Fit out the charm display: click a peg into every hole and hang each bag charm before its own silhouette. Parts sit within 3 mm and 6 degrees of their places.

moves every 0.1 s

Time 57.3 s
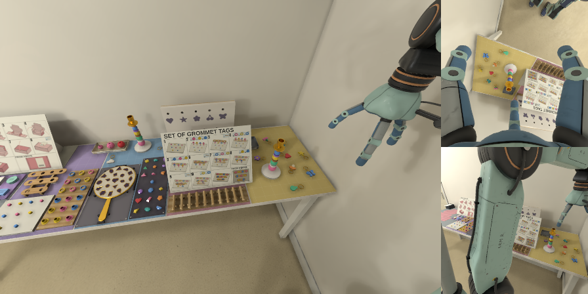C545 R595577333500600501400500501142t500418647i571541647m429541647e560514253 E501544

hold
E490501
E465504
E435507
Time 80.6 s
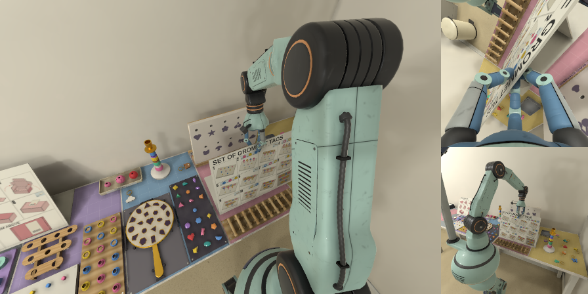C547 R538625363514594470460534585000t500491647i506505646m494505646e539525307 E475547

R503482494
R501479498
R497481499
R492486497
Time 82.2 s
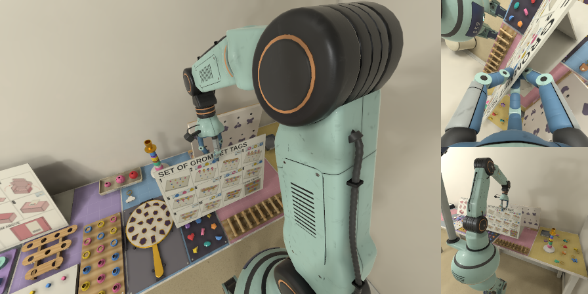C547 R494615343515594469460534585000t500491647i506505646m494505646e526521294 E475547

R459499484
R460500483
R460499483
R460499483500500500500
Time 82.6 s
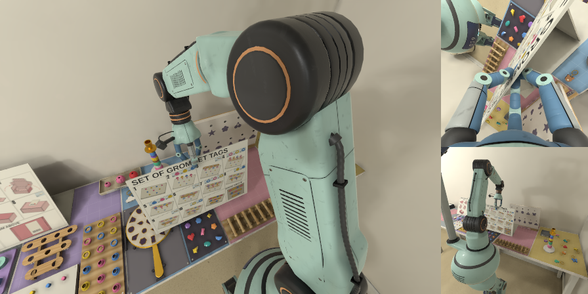C547 R476615335515594469460534585000t500491647i506505646m494505646e519523294 E475547

R459500483
R459500484
R459500483
R459499483
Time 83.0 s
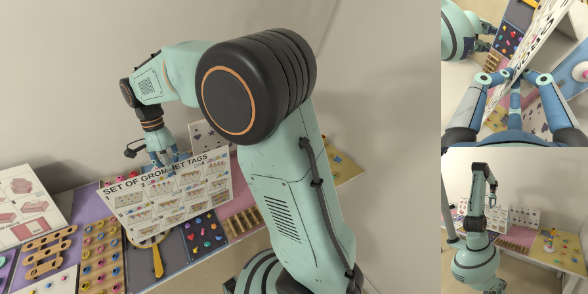C547 R458615328515594469460534585000t500491647i506505646m494505646e510526294 E475547

R459499483
R460500483
R459500483
R460499484
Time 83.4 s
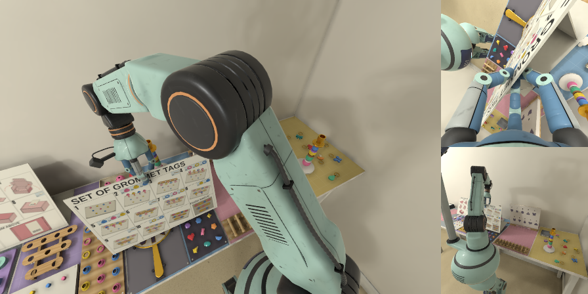C547 R440615320515594469460535585000t500491647i506505646m494505646e500532293 E475547

R463499485
R468500486
R475501489
R483502493
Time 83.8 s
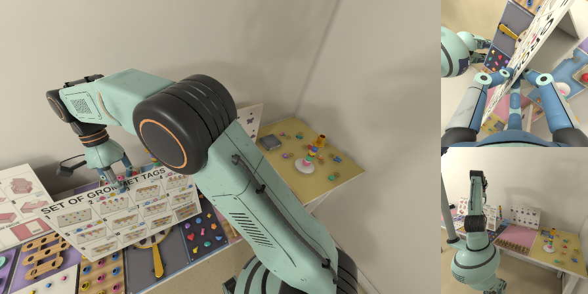C547 R426615314515594469460535585000t500491647i506505646m494505646e491539293 E475547

R490506496
R495510499
R497512503
R496511507
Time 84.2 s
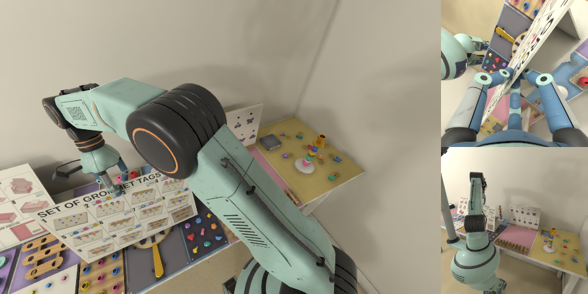C547 R423619313515594469460535585000t500491647i506505646m494505646e488542293 E475547

R495509511
R494508514
R494508514
R494508513
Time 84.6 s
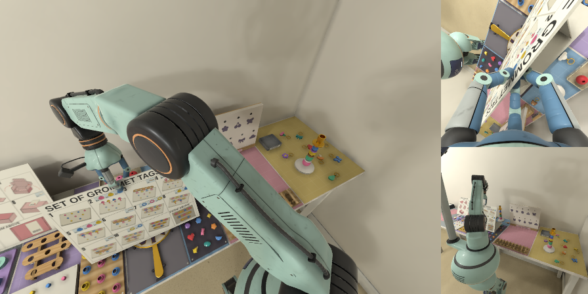C547 R420622319515594469460535585000t500491647i506505646m494505646e485547297 E475547

R494508512
R494509511
R495508510
R497507507
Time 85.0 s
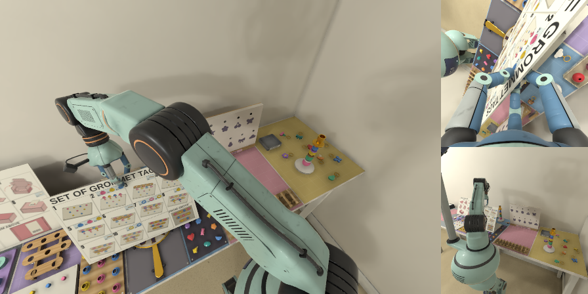C547 R417625324515594469460535585000t500491647i506505646m494505646e482553300 E475547

hold
hold
R499503499
hold
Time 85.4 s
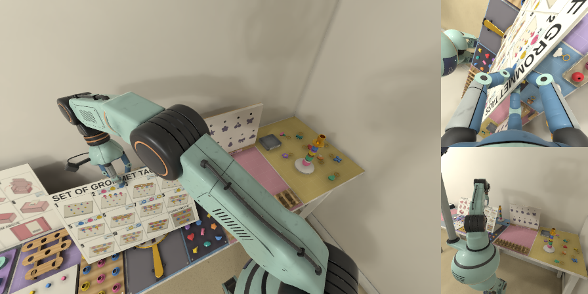C547 R417626325515594469460535585000t500491647i505506646m494505646e481554300 E475547

hold
R500499500
hold
hold
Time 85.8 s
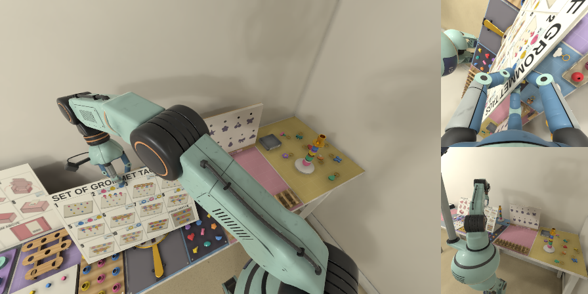C547 R417625325515594469460535585000t500491647i506506646m494505646e481554301 E475547

R500500500
hold
R500499500
hold
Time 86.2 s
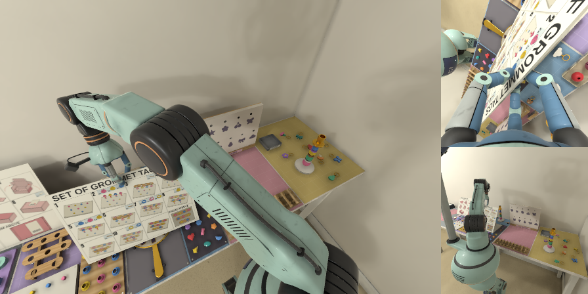C547 R417625325515594469460535585000t500491647i506506646m494505646e481554301 E475547

hold
Ri489491491m512491491
R500501500t500507497i493493495m507494495
Rt500502499i500498499m500499499
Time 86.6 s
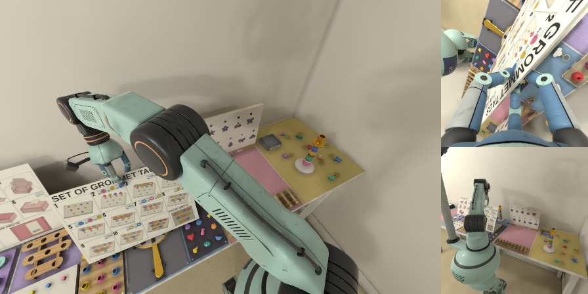C547 R417625325515594469460535585001t500491647i506506646m494505646e481554300 E475547

Rt500498500i503501500m497501500
Rt500496500i505502500m495502500
Rt500493500i507503500m492503500
Rt500491499i510503500m490503500
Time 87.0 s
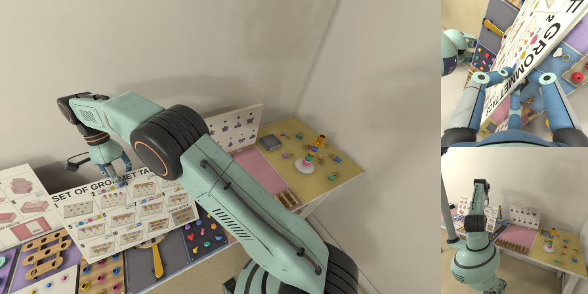C547 R417625325515594469460535585009t500487647i510508646m490508646e481554301 E475547

Rt500495500m493502501
Rt500498500i507501501m497501501
Rt500492500i512505500m493504500
Rt500490500i513506500m492504500
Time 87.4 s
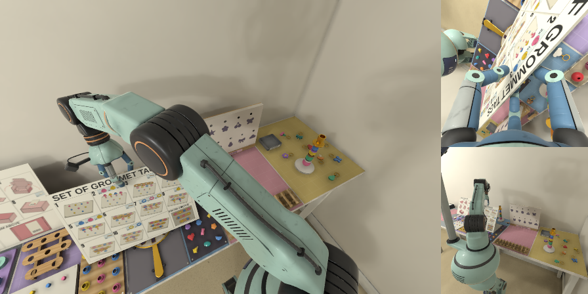C547 R417625325515594469460535585025t500480647i519511646m483510647e481554300 E475547

Ri512506500
Ri502501500m496502500
Rt500499500i497499501m498501500
hold
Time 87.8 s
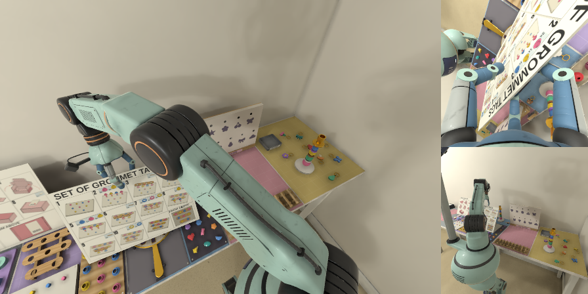C547 R417625325515594469460535585042t500472647i528516646m476514647e481554301 E475547

R500498500i496498500
R498495502
R497489504
R496482507
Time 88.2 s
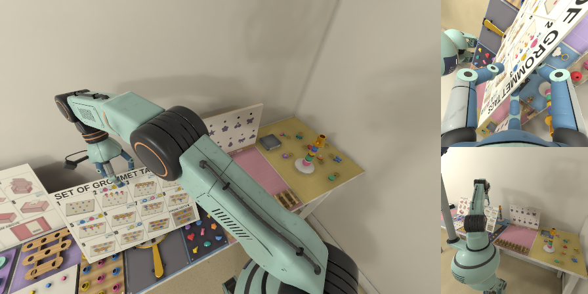C547 R416623326515594469460535585040t500472647i524514647m475514647e481555301 E475547

R496476508i499499500
R498471506
R499470503
R499475501
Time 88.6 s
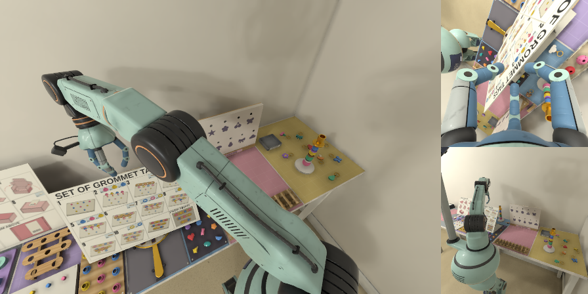C547 R415611329514594469460534585040t500472647i523514647m475514647e479559302 E475547

R500484499i501500500
R500493499
hold
hold
